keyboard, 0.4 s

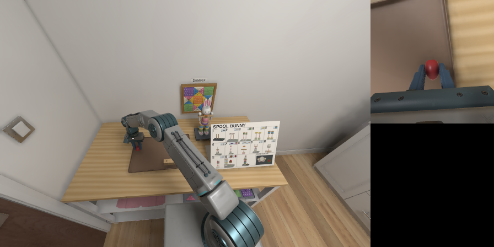R -325 745 528, 1 99 -14, -100 1 1, 27. Base. Camera 1562, 0 70 72, 100 0 0

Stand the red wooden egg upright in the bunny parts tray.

> d32 w9 i10 e13 l2 x5
